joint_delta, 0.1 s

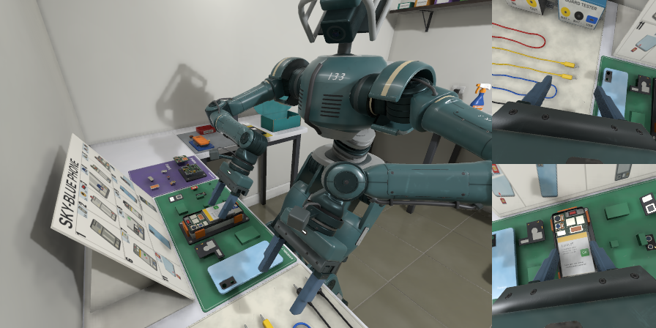R joints 72 12 -90 99 -144 87 88, 497 25 49, 59 0 -81, 1 -100 0, 59. L joints 66 71 -75 114 -126 61 50, 513 327 83, 56 0 -83, 0 -100 1, 81. Torso joints 352. Base. Camera 696 536 454, -45 -77 -45, -86 51 -2

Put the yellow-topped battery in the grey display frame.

R500501501500502497497497 B500500500
